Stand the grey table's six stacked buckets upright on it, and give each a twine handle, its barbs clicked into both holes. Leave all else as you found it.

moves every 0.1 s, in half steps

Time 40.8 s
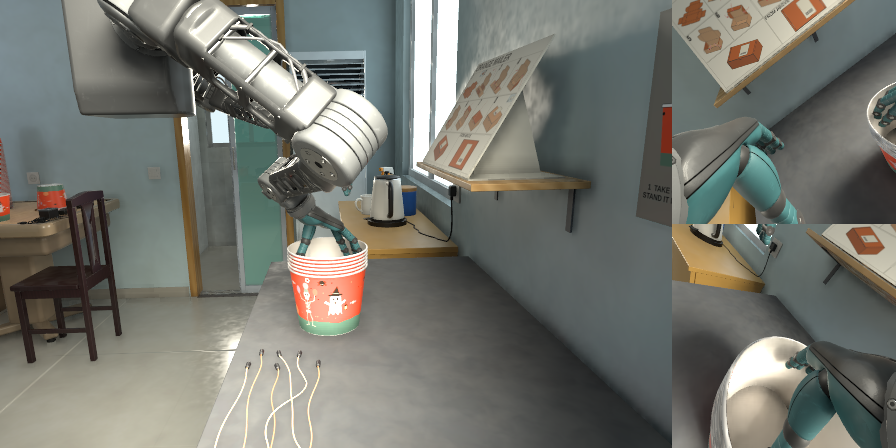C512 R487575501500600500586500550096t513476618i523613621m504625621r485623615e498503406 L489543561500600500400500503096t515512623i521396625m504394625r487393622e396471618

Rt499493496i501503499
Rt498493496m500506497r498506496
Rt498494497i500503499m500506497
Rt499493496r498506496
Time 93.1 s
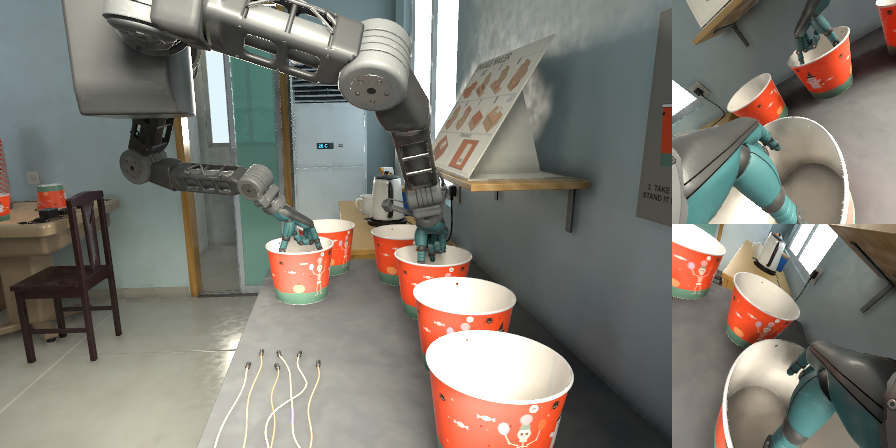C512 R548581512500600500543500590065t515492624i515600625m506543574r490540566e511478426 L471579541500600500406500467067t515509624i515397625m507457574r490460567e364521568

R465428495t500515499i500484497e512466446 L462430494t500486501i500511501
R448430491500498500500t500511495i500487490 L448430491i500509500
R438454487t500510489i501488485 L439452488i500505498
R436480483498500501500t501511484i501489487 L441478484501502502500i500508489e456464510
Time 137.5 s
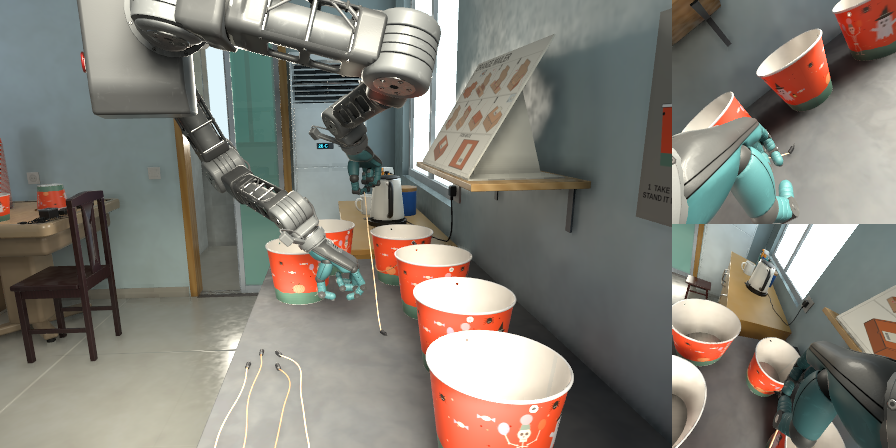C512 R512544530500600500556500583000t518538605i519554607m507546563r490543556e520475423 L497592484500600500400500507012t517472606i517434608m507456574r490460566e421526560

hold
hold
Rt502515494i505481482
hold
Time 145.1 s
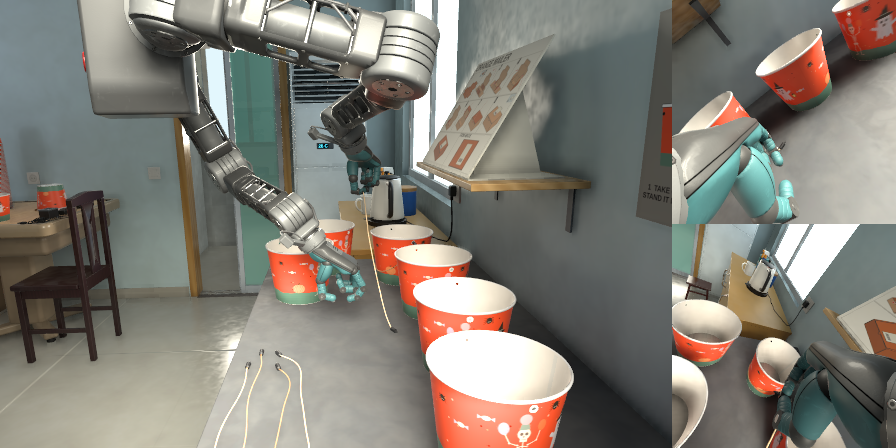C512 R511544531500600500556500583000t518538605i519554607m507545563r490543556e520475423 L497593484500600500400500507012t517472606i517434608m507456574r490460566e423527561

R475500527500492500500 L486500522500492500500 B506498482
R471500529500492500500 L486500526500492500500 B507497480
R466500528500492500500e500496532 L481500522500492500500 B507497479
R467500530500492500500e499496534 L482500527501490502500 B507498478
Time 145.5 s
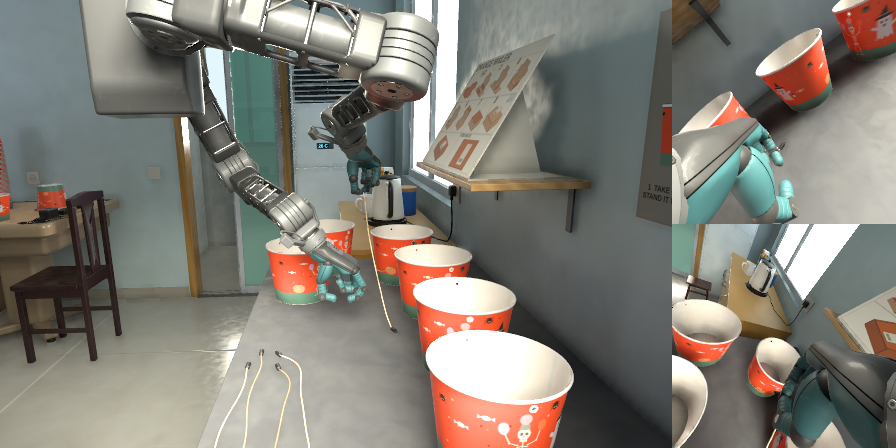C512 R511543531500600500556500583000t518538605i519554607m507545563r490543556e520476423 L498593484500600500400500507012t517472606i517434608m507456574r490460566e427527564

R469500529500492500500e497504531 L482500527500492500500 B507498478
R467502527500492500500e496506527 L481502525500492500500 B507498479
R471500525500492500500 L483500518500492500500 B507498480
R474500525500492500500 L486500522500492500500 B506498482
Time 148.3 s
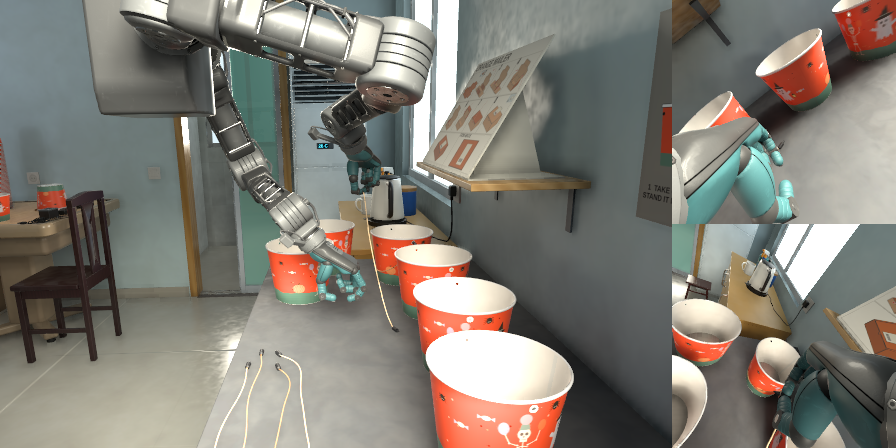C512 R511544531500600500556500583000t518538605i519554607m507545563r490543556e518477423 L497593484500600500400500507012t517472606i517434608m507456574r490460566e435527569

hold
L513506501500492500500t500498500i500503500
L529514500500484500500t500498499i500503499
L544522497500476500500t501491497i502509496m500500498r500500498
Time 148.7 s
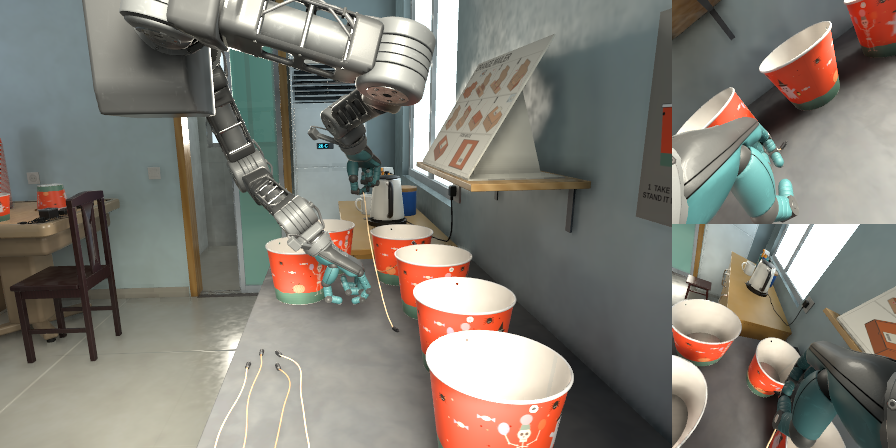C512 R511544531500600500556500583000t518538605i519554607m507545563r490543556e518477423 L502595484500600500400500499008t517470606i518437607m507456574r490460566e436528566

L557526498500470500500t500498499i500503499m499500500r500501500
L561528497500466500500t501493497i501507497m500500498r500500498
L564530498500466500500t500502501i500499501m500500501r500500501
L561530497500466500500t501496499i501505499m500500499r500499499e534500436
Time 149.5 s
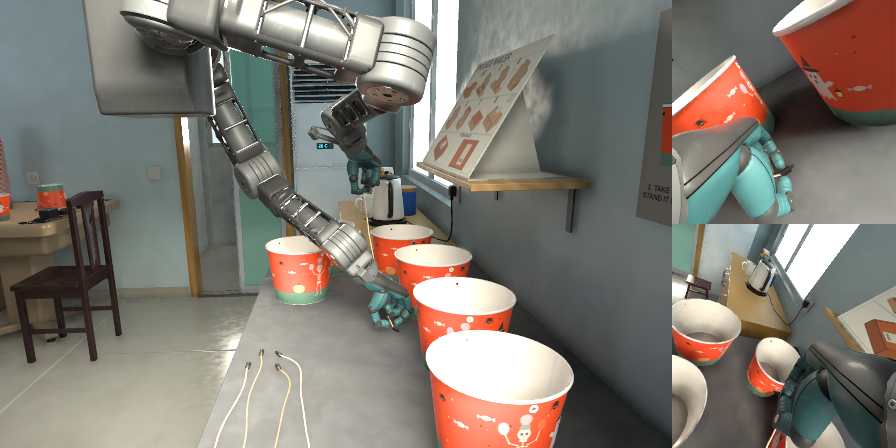C512 R511544531500600500556500583000t518538605i519554607m507545563r490543556e518477423 L525609486499600500409500459004t517467607i518439608m506456574r490460566e447528542

L514524517t500501500
L507516510
L504510507
hold
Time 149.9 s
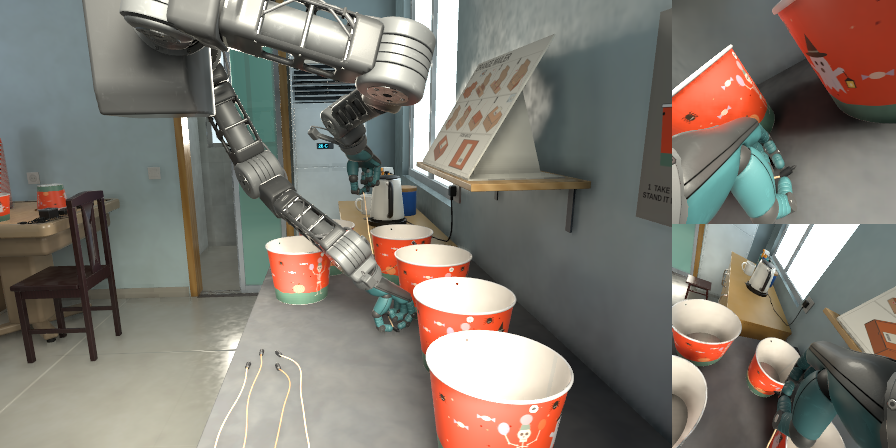C512 R511544531500600500556500583000t518538605i519554607m507545563r490543556e518477423 L527612488500600500409500458005t517468606i518440607m506456574r490460566e448528540

hold
hold
Li499498501
hold
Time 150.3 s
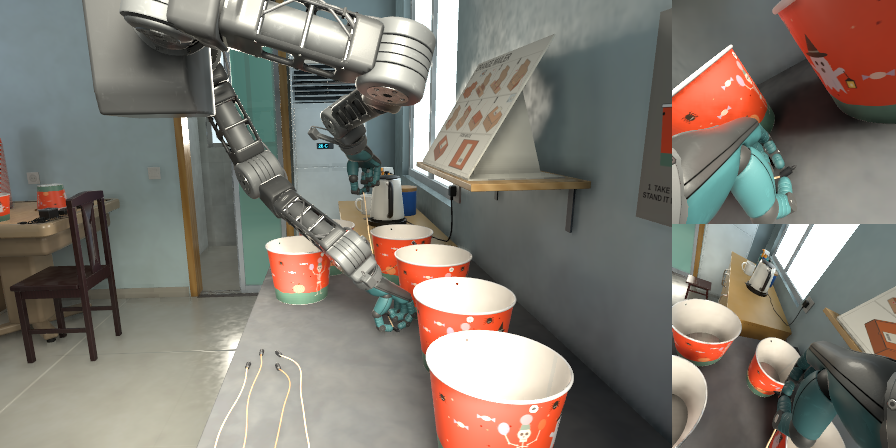C512 R511544531500600500556500583000t518538605i519554607m507545563r490543556e518477423 L527612488500600500409500458005t517468606i518440607m506456574r490460566e448528540

Li500497501
hold
hold
Li499498501
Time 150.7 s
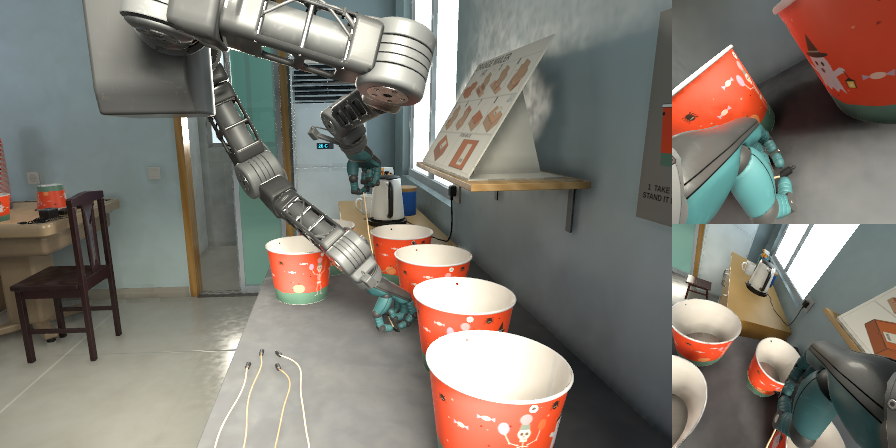C512 R511544531500600500556500583000t518538605i519554607m507545563r490543556e518477423 L527612488500600500409500458005t517468606i518438607m506456574r490460566e448528540

Lt501500500
hold
hold
Li499498502
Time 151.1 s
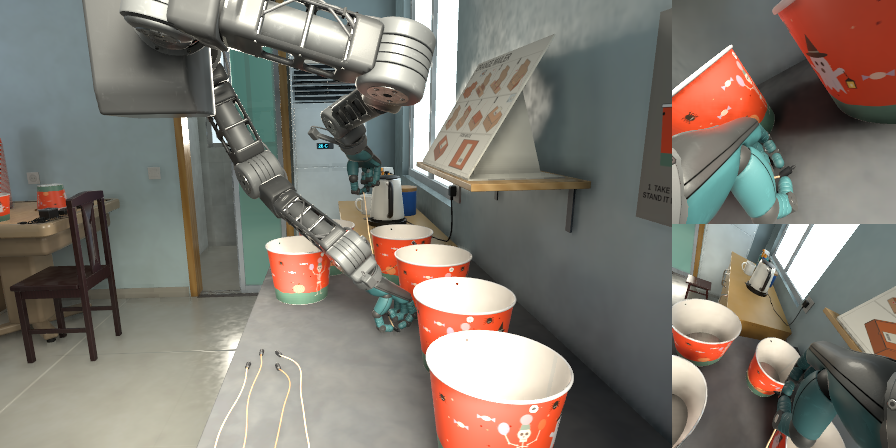C512 R511544531500600500556500583000t518538605i519554607m507545563r490543556e518477423 L527612488500600500409500458005t518468606i518438607m506456574r490460566e448528540

Lt499500500
hold
L498504501
hold
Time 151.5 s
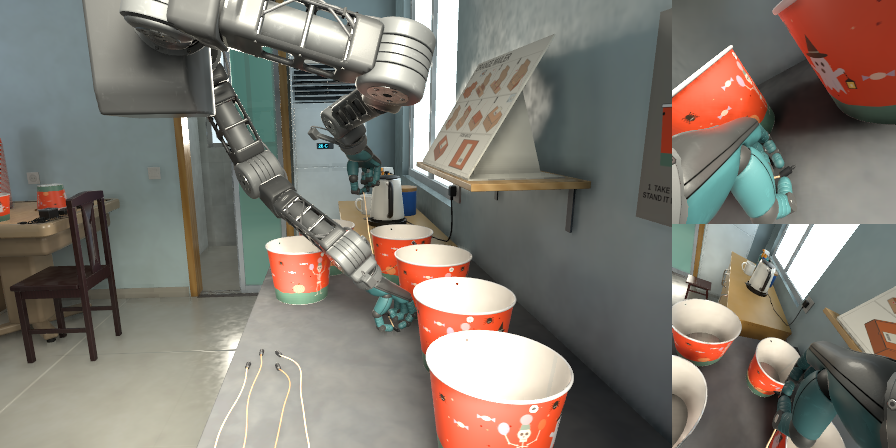C512 R511544531500600500556500583000t518538605i519554607m507545563r490543556e518477423 L527612488500600500409500458005t517468606i518438608m506456574r490460566e448528540

Li499498502
hold
hold
hold
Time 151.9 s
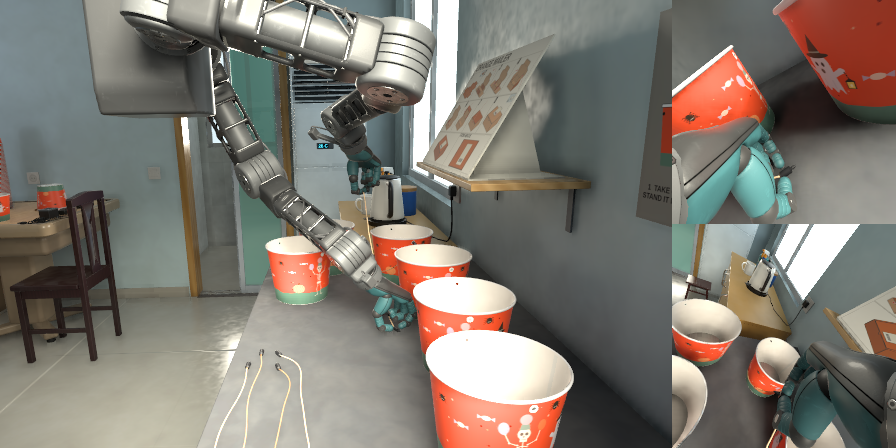C512 R511544531500600500556500583000t518538605i519554607m507545563r490543556e518477423 L527612488500600500409500458005t517468606i518439608m506456574r490460566e448528540

hold
hold
hold
hold
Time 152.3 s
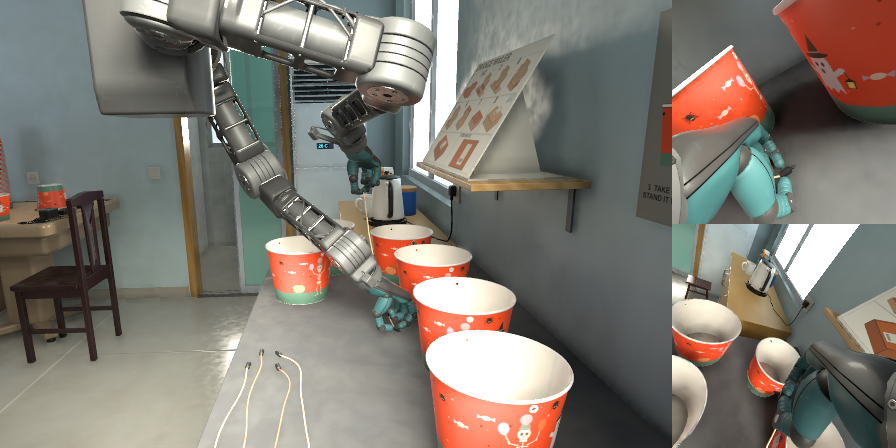C512 R511544531500600500556500583000t518538605i519554607m507545563r490543556e518477423 L527612488500600500409500458005t517468606i518439608m506456574r490460566e448528540

hold
hold
hold
hold
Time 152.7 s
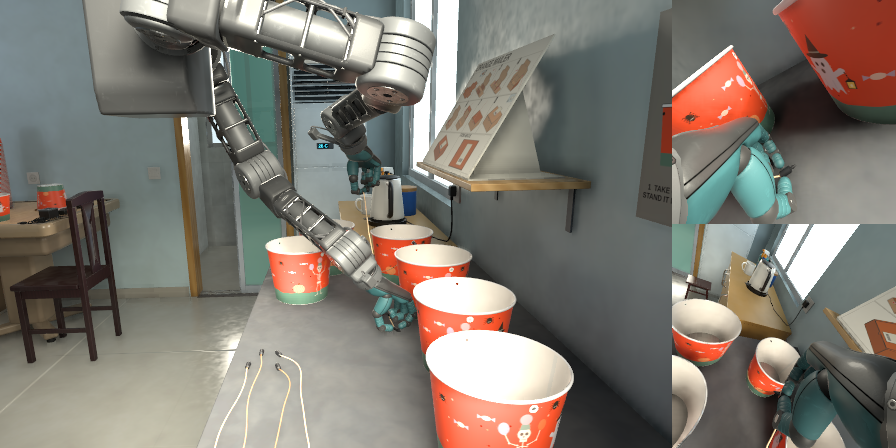C512 R511544531500600500556500583000t518538605i519554607m507545563r490543556e518477423 L527612488500600500409500458005t517468606i518439608m506456574r490460566e448528540

hold
hold
hold
hold
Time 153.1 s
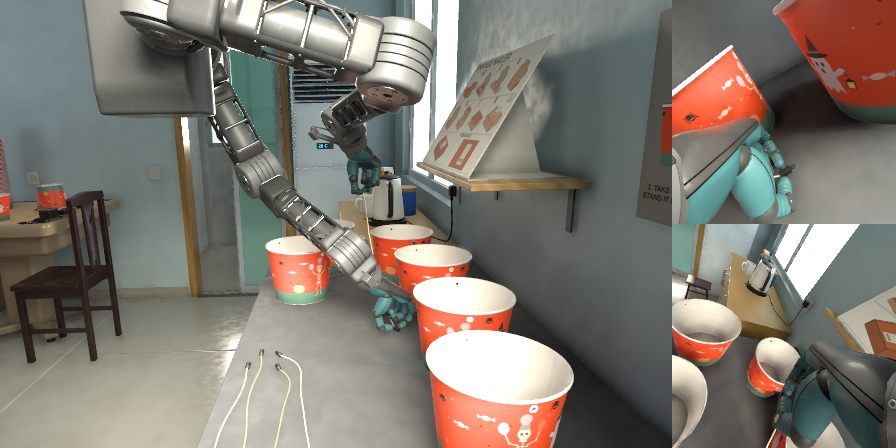C512 R511544531500600500556500583000t518538605i519554607m507545563r490543556e518477423 L527612488500600500409500458005t517468606i518439608m506456574r490460566e448528540

hold
hold
hold
hold
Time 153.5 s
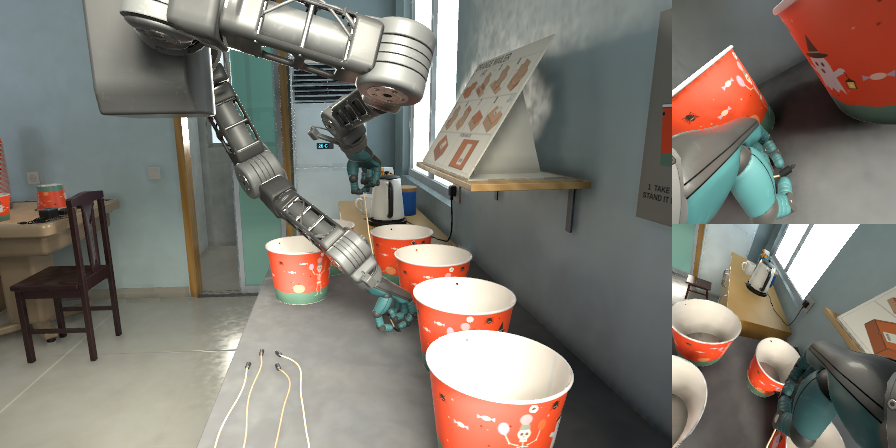C512 R511544531500600500556500583000t518538605i519554607m507545563r490543556e518477423 L527612488500600500409500458005t517468606i518439608m506456574r490460566e448528540

Li499497502
hold
hold
hold
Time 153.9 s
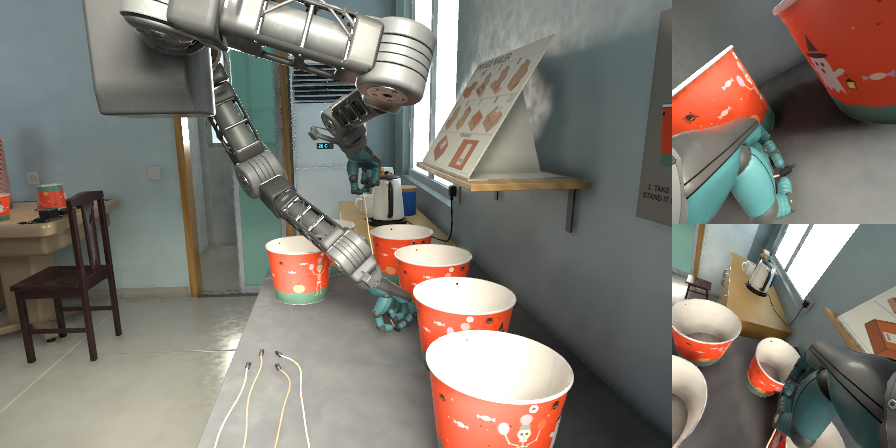C512 R511544531500600500556500583000t518538605i519554607m507545563r490543556e518477423 L527612488500600500409500458005t517468606i518438608m506456574r490460566e448528540

hold
hold
hold
hold
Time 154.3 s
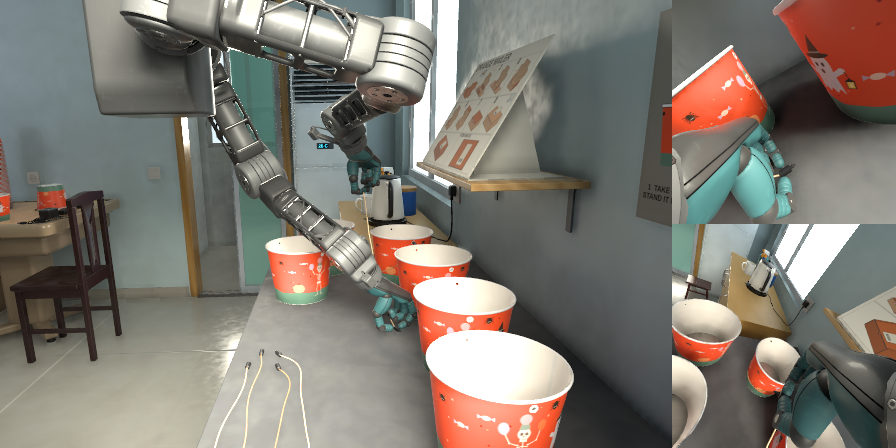C512 R511544531500600500556500583000t518538605i519554607m507545563r490543556e518477423 L527612488500600500409500458005t517468606i518438608m506456574r490460566e448528540

hold
hold
hold
hold
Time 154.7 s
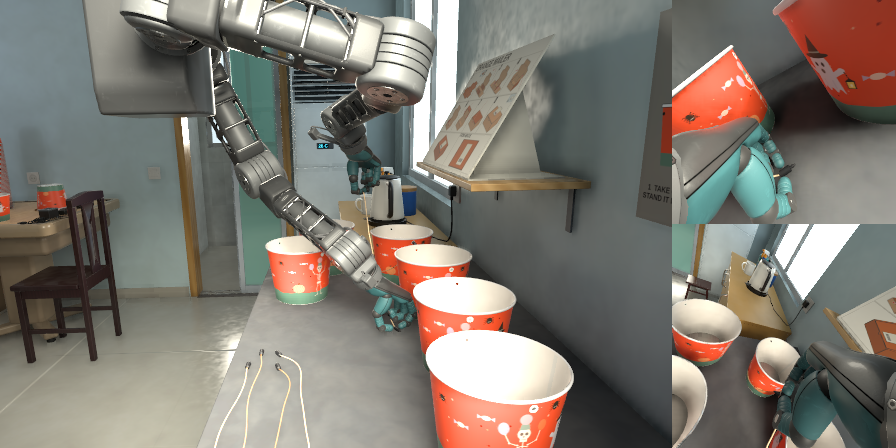C512 R511544531500600500556500583000t518538605i519554607m507545563r490543556e518477423 L527612488500600500409500458005t517468606i518438608m506456574r490460566e448528540

hold
hold
hold
hold
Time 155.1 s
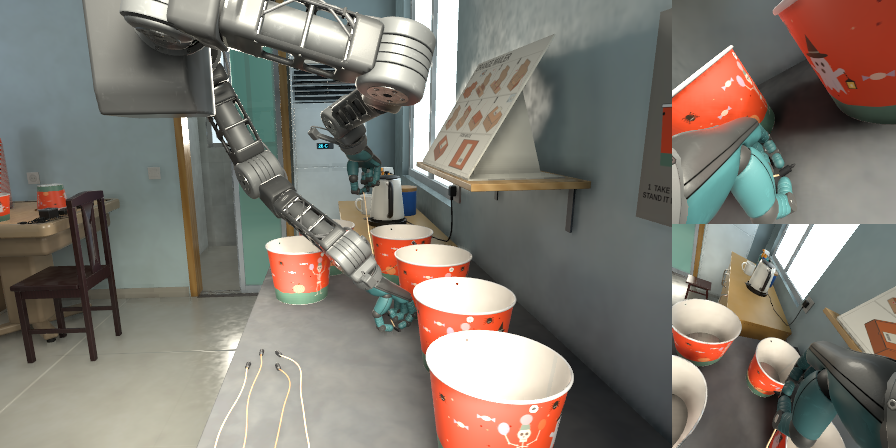C512 R511544531500600500556500583000t518538605i519554607m507545563r490543556e518477423 L527612488500600500409500458005t517468606i518438608m506456574r490460566e448528540

hold
hold
hold
Li499497503
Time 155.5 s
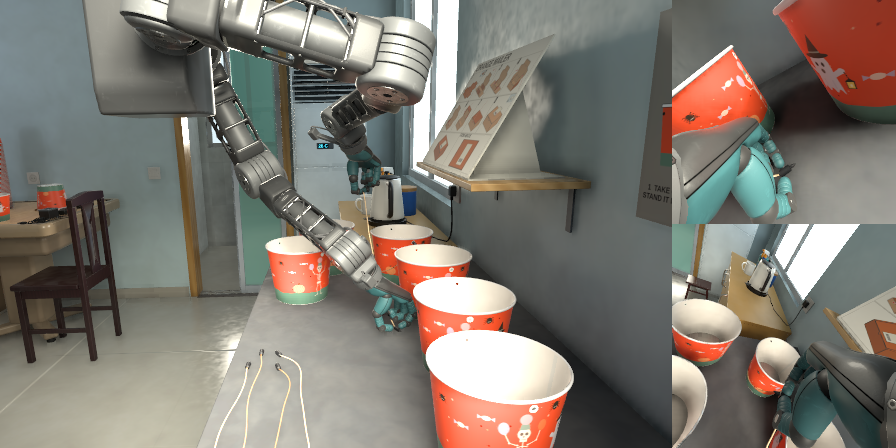C512 R511544531500600500556500583000t518538605i519554607m507545563r490543556e518477423 L527612488500600500409500458005t517468606i518438608m506456574r490460566e448528540

hold
hold
hold
Li499497502
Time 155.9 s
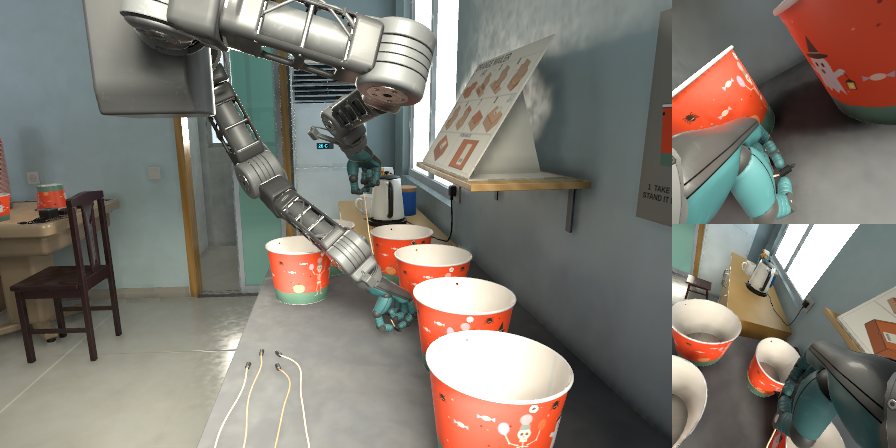C512 R511544531500600500556500583000t518538605i519554607m507545563r490543556e518477423 L527612488500600500409500458005t517468606i518439608m506456574r490460566e448528540

hold
hold
hold
hold
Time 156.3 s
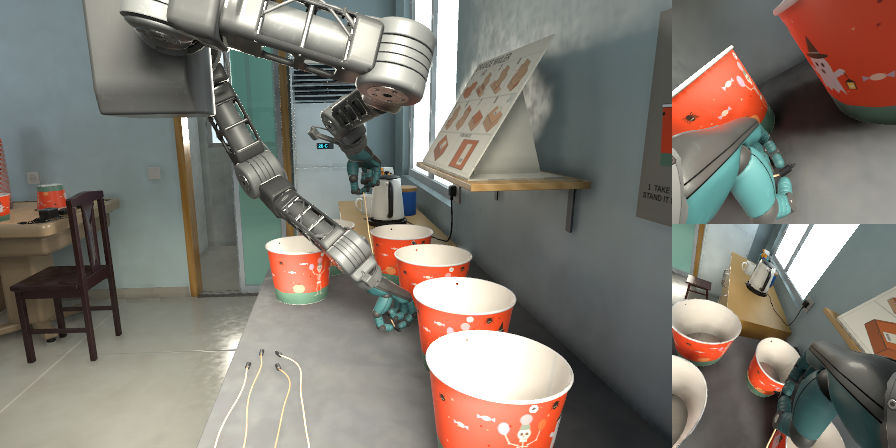C512 R511544531500600500556500583000t518538605i519554607m507545563r490543556e518477423 L527612488500600500409500458005t517468606i518439608m506456574r490460566e448528540

hold
hold
hold
Lt500499500i499499502
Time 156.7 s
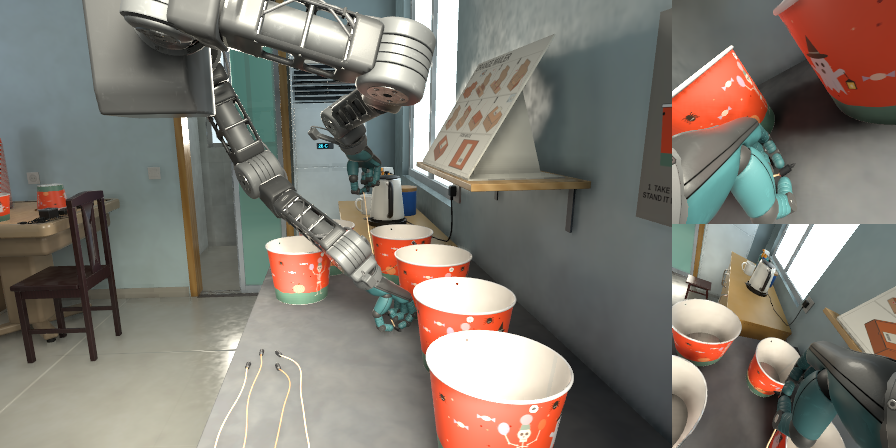C512 R511544531500600500556500583000t518538605i519554607m507545563r490543556e518477423 L527612488500600500409500458005t517468606i518439608m506456574r490460566e448528540

Lt500495500i500505500
hold
L496504501i501505500
Li500505500
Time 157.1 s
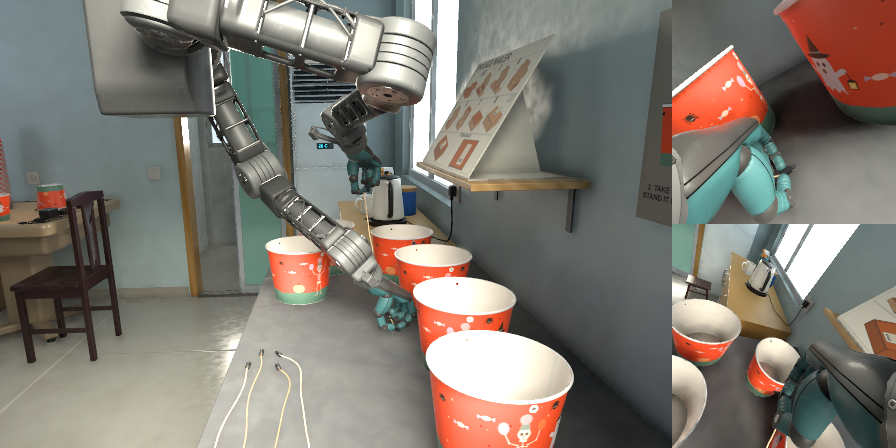C512 R511544531500600500556500583000t518538605i519554607m507545563r490543556e518477423 L527612488500600500409500458000t517463607i518443608m506456574r490460566e448528540

Lt501499498i501504498
Lt502491493i502510493m500500497r500500497
Lt503483488i504516488
Lt503483489i504516489m500500497r500500497
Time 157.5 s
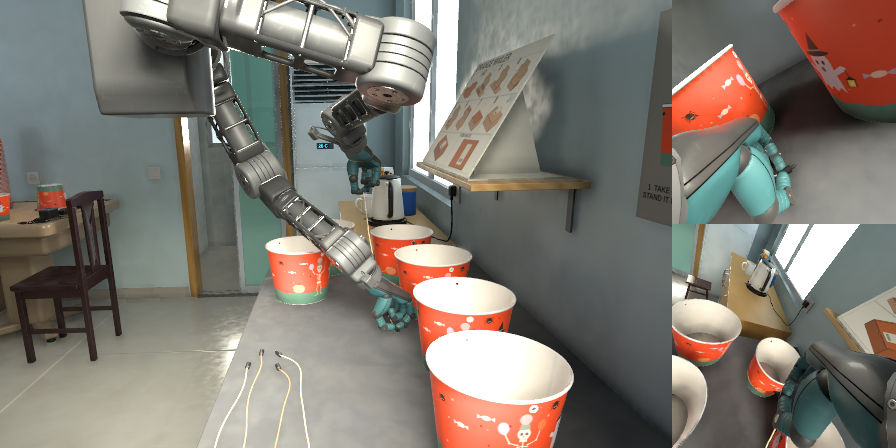C512 R511544531500600500556500583000t518538605i519554607m507545563r490543556e518477423 L527612488500600500409500458000t518462604i519445606m507456572r490460563e448528540

R512498499 Lt502482490i504518489m500500497r500500497
R530494494500502500500 Lm500500497
R545496474500508500500 Lm500500497r500500497
R553502447500518500500 Lt502482489i504518488m500500497r500499497
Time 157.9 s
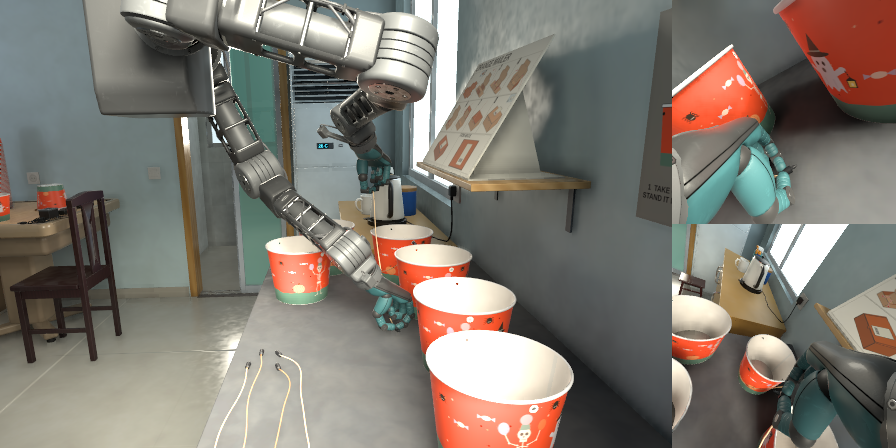C512 R519543527500600500559500580000t518538605i519554607m507545563r490543556e519477420 L527612488500600500409500458000t518462605i519445607m507456568r490460560e447528540

R540514417500530500500e497502432 L499500498
R517528397500538500500e489512420 L499498498i504518487m500500497r500499497
R502536385500542500500e481522414 L499492498
R502536382500546500500e474524416 L500484500m500500497r500499498
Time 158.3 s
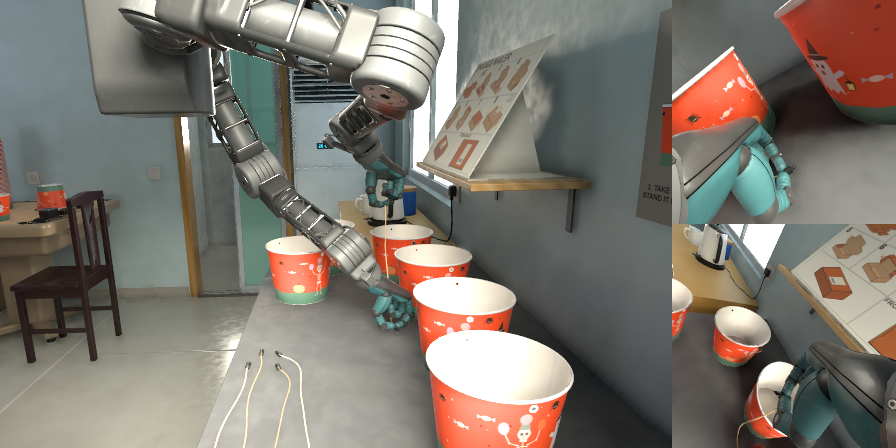C512 R522549504500600501580499560000t518538605i519554607m507545563r490543556e516479403 L527611487500600500409500458000t518462605i519446608m507456565r490458557e447528540

R507534382498548501500e471520418 L492476503
R509534381498546501500e467516419 L481468503
R505536383500542500500e463510421 L467452512500502500500m500499499r500499500
R500536386500536500500e460504423 L456430527500504500500
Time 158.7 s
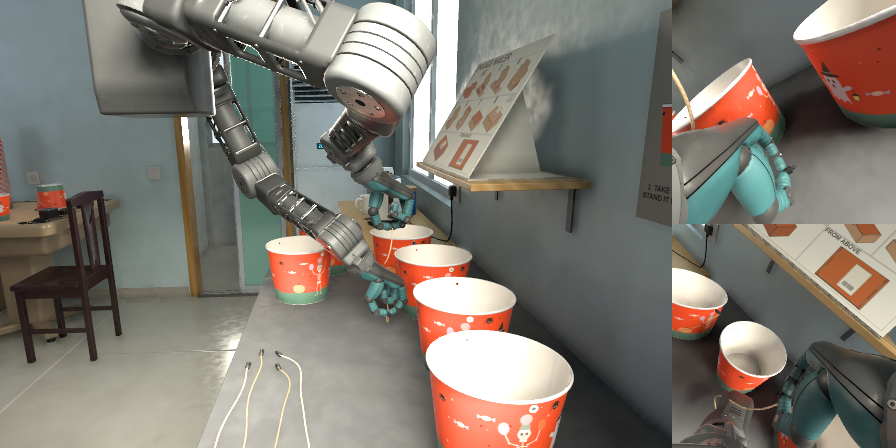C512 R523556479500600501595500530000t518538605i519554607m507545563r490543556e509483385 L522602489500600500409500459000t518462605i519446607m507456563r490457556e444529547

R495530407498524501500e463500435 L458420552500508500500
R491524433498512501500e472496451 L468420575500510500500
R494514463 L475422587501512502500e472476606
Rt502519488i504482488 L477422591501512502500e474464604
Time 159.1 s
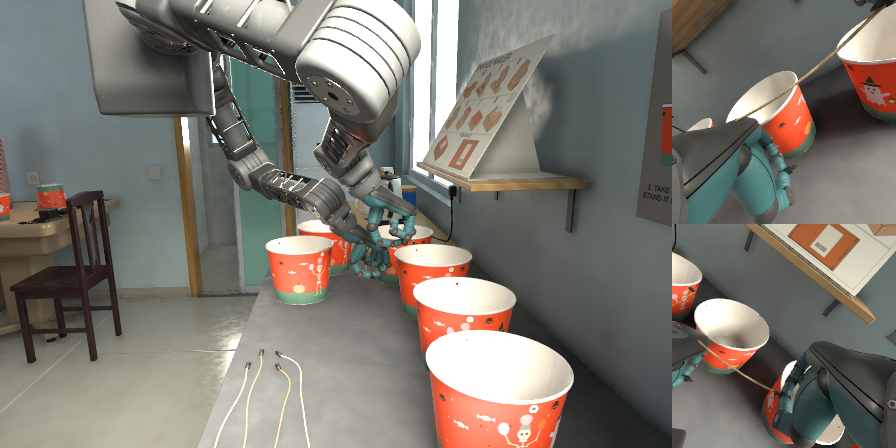C512 R522560466500600501598500522000t518538605i519554607m507545563r490543556e503482374 L515586503500600500406500465000t518462605i519446608m507455563r490457556e437527568

L477420591500514500500e470458602
L476418589500514500500e468452599
R500500500 L475420587501512502500t502480487i504519486e468444592
Rt503520487i505481486 L480426588501510502500e466436586
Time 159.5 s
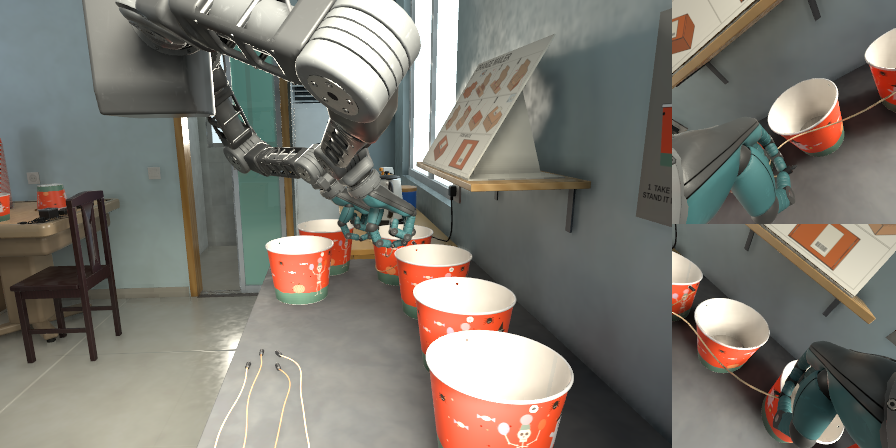C512 R522560466500600500597500522000t518538605i519554608m507545563r490543556e502482373 L509567525500600500403500475000t518462605i519445608m507455563r490457556e430516589

L487442577500508500500e469442569
L492460556e479456548
L496478529
L501492512
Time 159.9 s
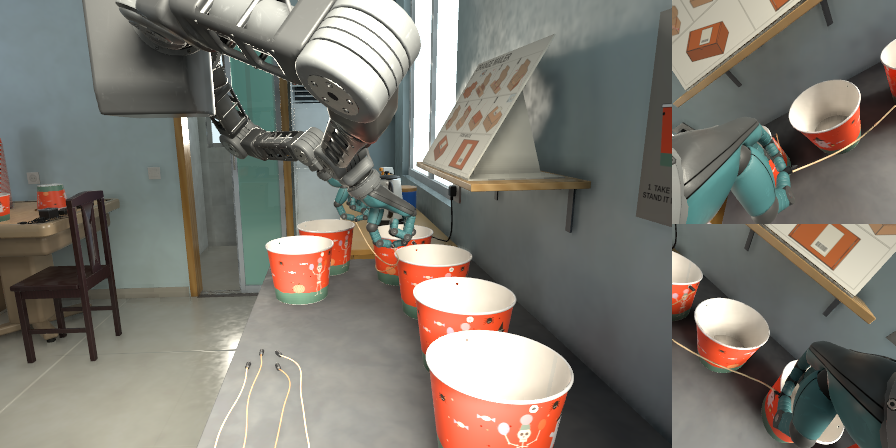C512 R522560466500600500597500522000t518538606i519555608m507545563r490543556e502482373 L507559535500600500402500478000t518462605i519445608m507455563r490457556e425506601

hold
hold
L500500500
hold
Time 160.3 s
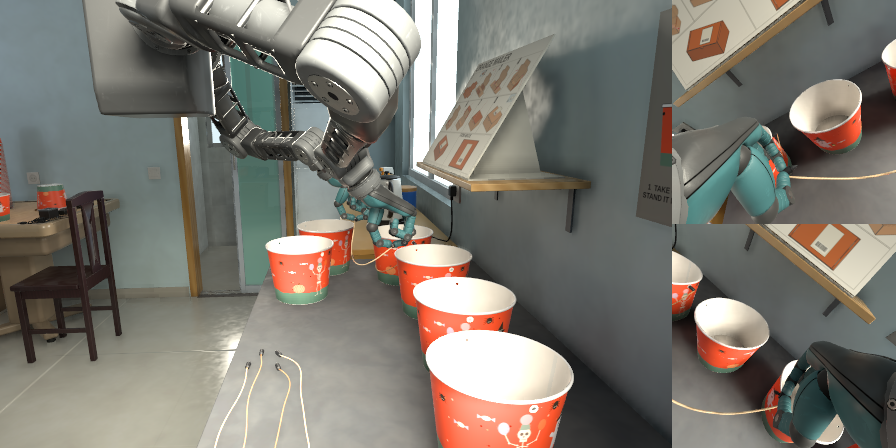C512 R522560466500600500597500522000t518538606i519555608m507545563r490543556e503482373 L508559535500600500403500478000t518462605i519445608m507455563r490457556e425506601

hold
hold
hold
hold
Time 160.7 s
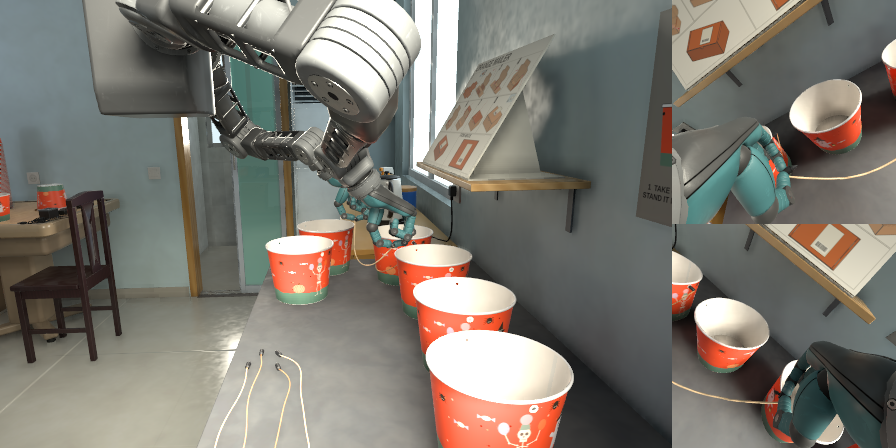C512 R522560466500600500597500522000t518538606i519555608m507545563r490543556e503482373 L508559535500600500403500478000t518462605i519445608m507455563r490457556e425506601

B499500505
B498500515
B497501529
B495501542
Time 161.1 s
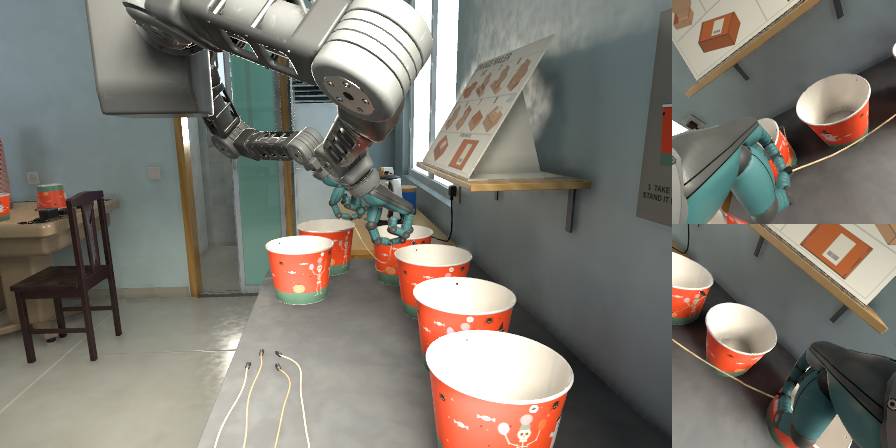C512 R522560472500600500596500528000t518538606i519555608m507545563r490543556e506482377 L503559541500600500404500472000t518462605i519445608m507455563r490457556e419506601

B494501554
B493502563
B492503569
B492503573
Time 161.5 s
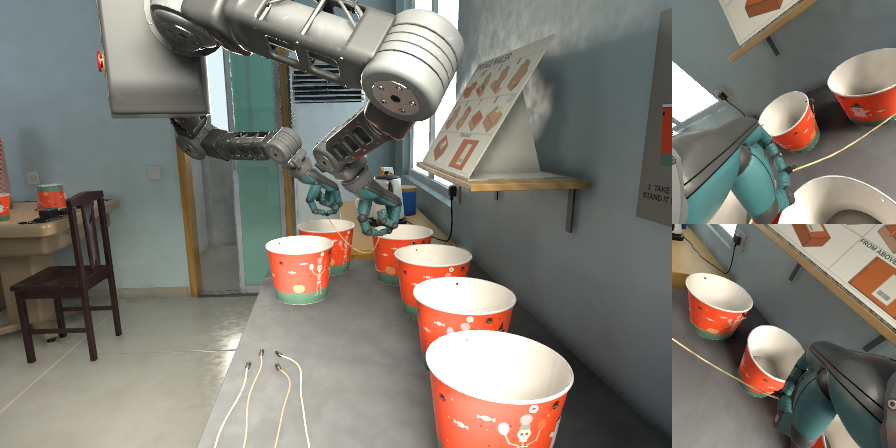C512 R517560493500600500589500546000t518538606i519555608m507545563r490543556e520482395 L485559556500600500411500454000t518462605i519445608m507455563r490457556e393506599

B492504574
B493504572
B493504568
B494504561
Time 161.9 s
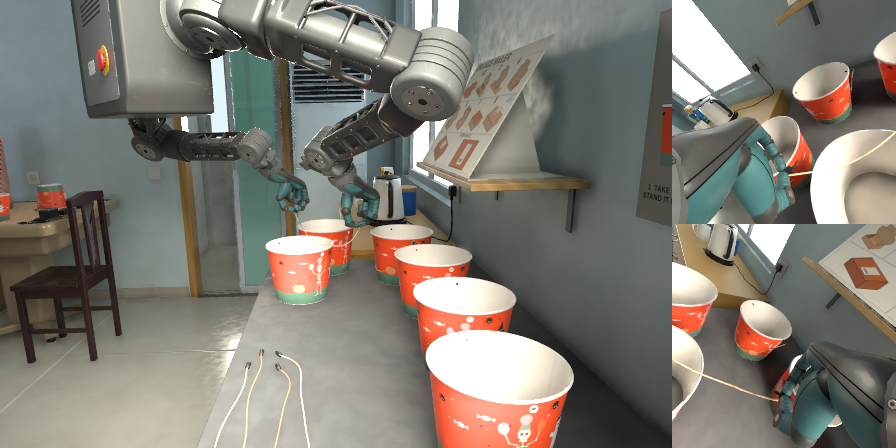C512 R507560515500600500577500564000t518538606i519555608m507545563r490543556e531482421 L463559570500600500423500436000t518462605i519445608m507455563r490457556e362506592

B495504552
B496503541
B498502528
B499501514
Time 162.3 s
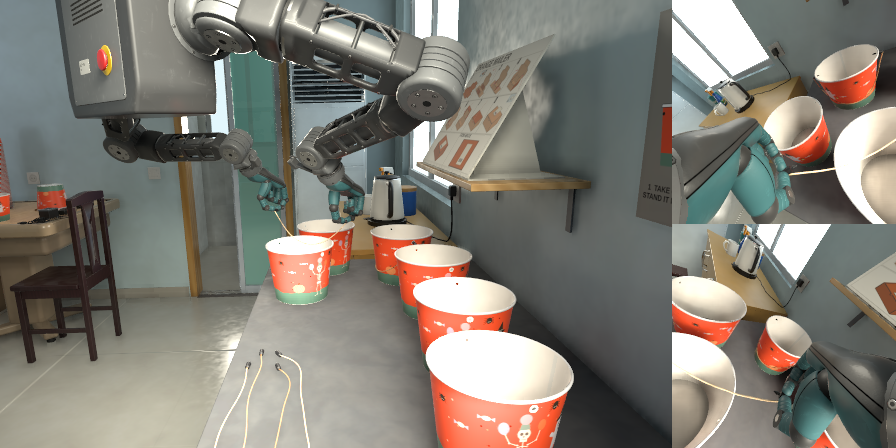C512 R501560525500600500570500572000t518538606i519555608m507545563r490543556e535482437 L451559575500600500430500428000t518462605i519445608m507455563r490457556e346506585

hold
hold
hold
hold
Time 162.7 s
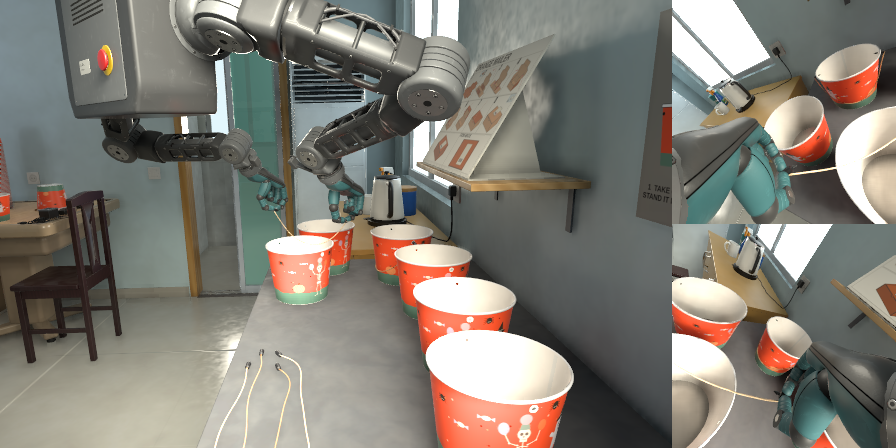C512 R501560525500600500569500572000t518538606i519555608m507545563r490543556e535482437 L450559575500600500431500428000t518462605i519445608m507455563r490457556e345506584

hold
hold
hold
hold
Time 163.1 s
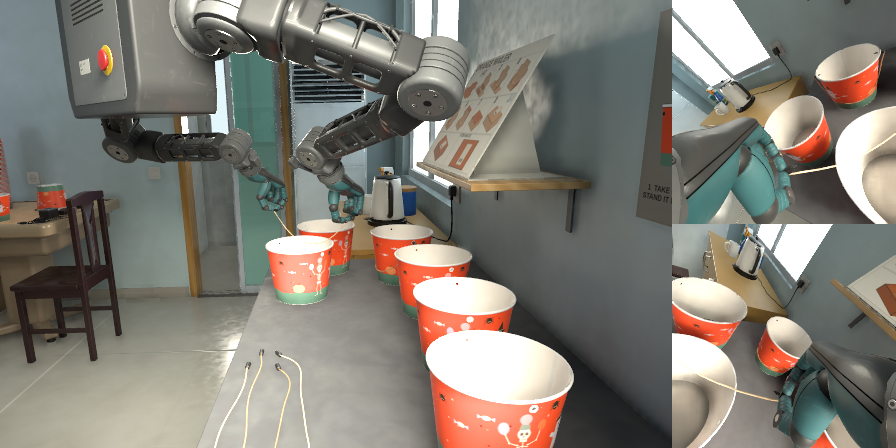C512 R500560525500600500569500572000t518538606i519555608m507545563r490543556e535482437 L450559575500600500431500428000t518462605i519445608m507455563r490457556e345506584

hold
hold
hold
hold
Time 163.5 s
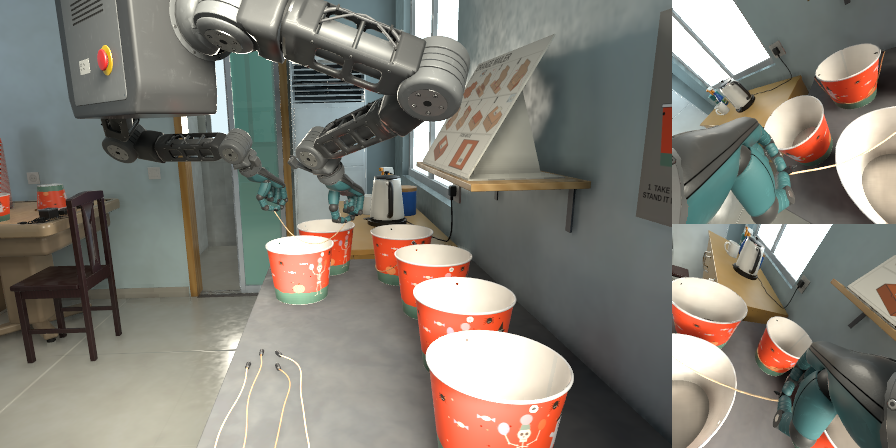C512 R500560525500600500569500572000t518538606i519555608m507545563r490543556e535482437 L450559575500600500431500428000t518462605i519445608m507455563r490457556e345506584

hold
hold
hold
hold
R495506521506498498500 L498506511502498496500
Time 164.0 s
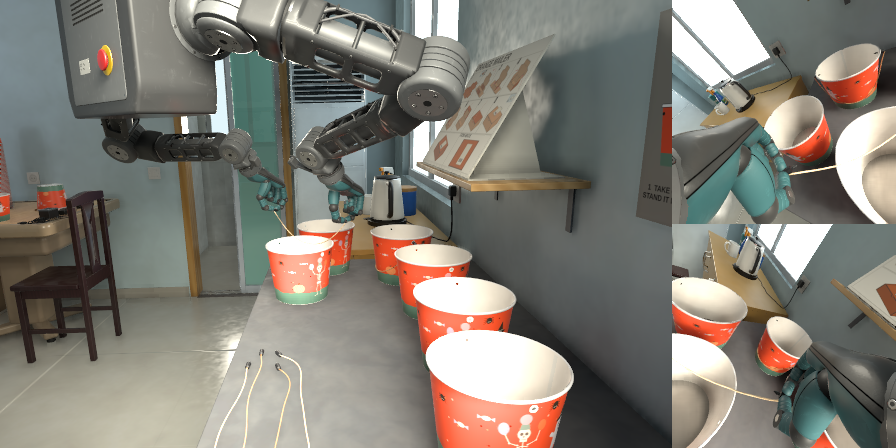C512 R500560525500600500569500572000t518538606i519555608m507545563r490543556e535482437 L450559575500600500431500428000t518462605i519445608m507455563r490457556e345506584

R489512544512496497500 L495512525505496489500
R480522574518492495500 L490522543509494482500
R475528599526488492500e480538567 L490528557512494475500
R471532611530488491500e473542574 L490532564513492472500
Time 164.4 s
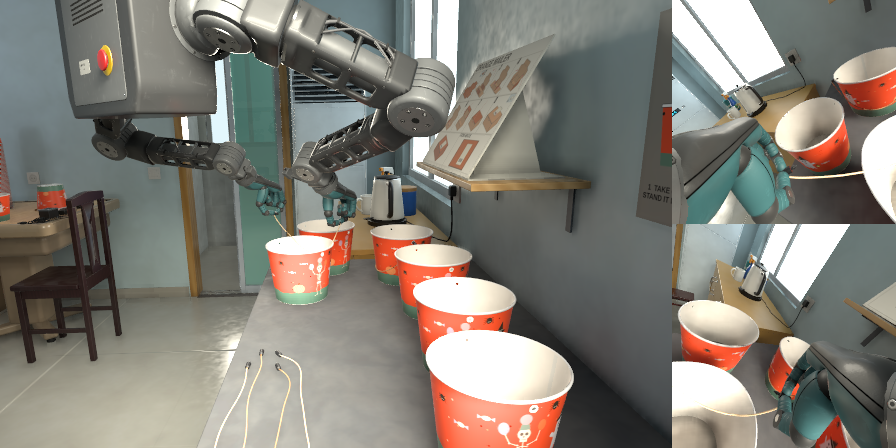C512 R496565544504599516563485576000t518538606i519555608m507545563r490543556e532488448 L449565586515599508436515425000t518462605i519445608m507455563r490457556e339504583

R476530615529488493500e464544572 L496532565513492472500
R491530615522490493500e463536571 L518530565510494479500
R508526615515494494500e463526573 L546526568507496486500
R526522617511498498500e464514575 L576520569
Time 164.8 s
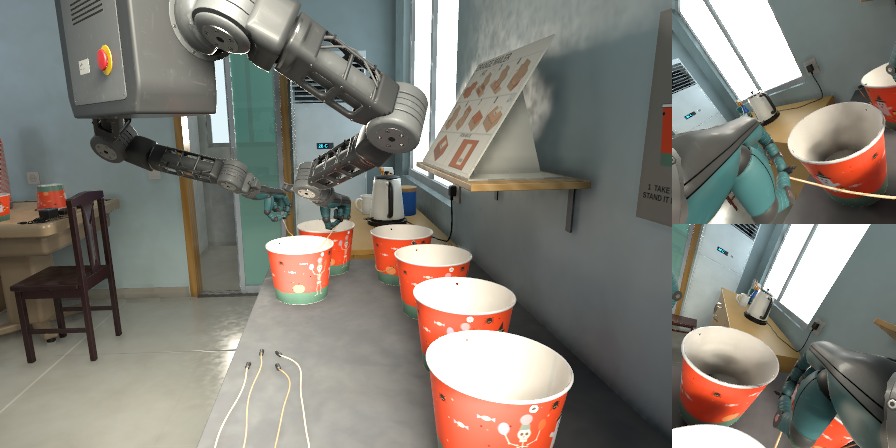C512 R495572570507595530558472576000t518538606i519555608m507545563r490543556e525496464 L456571601528595515442529424000t518462605i519445608m507455563r490457556e339506582

R536520611e464506572 L588518566
R532514587e470502559 L574512552
R520508559 L550506534
R509504528 L525504515
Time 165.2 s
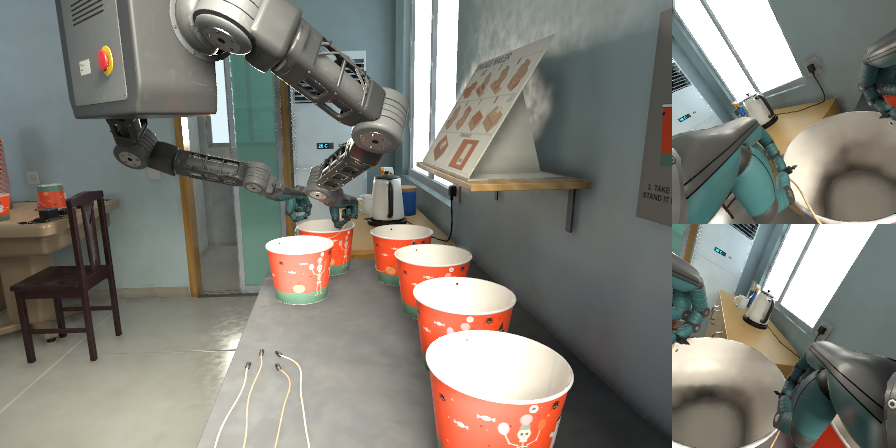C512 R501575586507595531558471576000t518538606i519555608m507545563r490543556e518497477 L470573611528595515442529424000t518462605i519445608m507455563r490457556e353511583

R506500508500500500500 L508502504
hold
hold
hold
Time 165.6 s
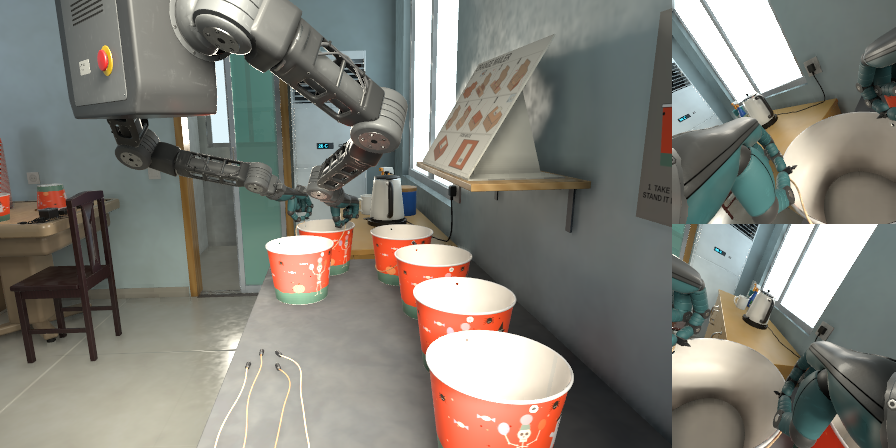C512 R501575587507595531558471576000t518538606i519555608m507545563r490543556e518497477 L470573611528595515442529424000t518462605i519445608m507455563r490457556e354511583

hold
hold
hold
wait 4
R519500492500498500500 L484498516501496497500
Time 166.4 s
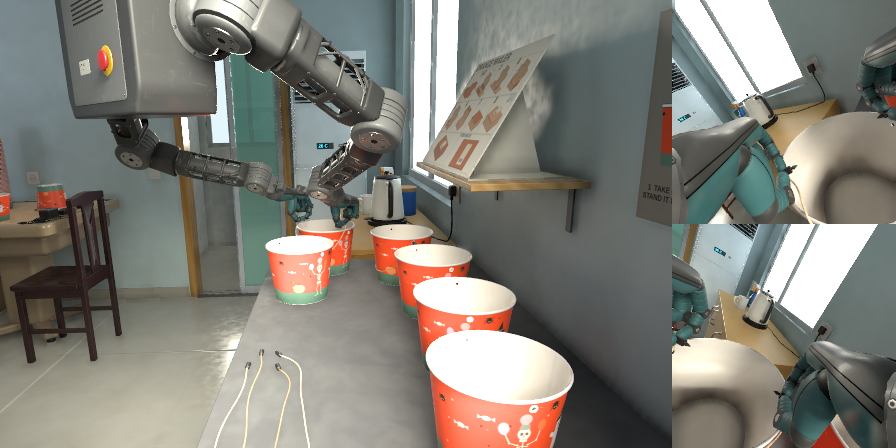C512 R502575586507595531558471576000t518538606i519555608m507545563r490543556e518497477 L470573611528595515442529424000t518462605i519445608m507455563r490457556e354511583

R536500483 L468500531501492497500
R541506479500504500500 L466506532500488500500
R532514483500512500500 L474514525500486500500e493498497
R520524491500516500500 L484524516500484500500e504508492
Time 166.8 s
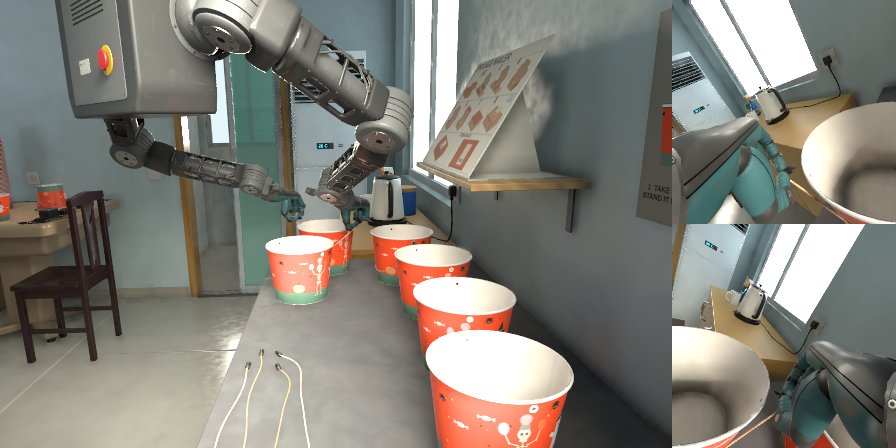C512 R510577583508595531561471573000t518538606i519555608m507545563r490543556e520497473 L464575618527595518450530419000t518462605i519445608m507455563r490457556e350510583

R511532498500514500500 L493532507500484500500
R502530499500510500500 L501530502
R498518501 L502520499
R498510504e496500508 L500510500
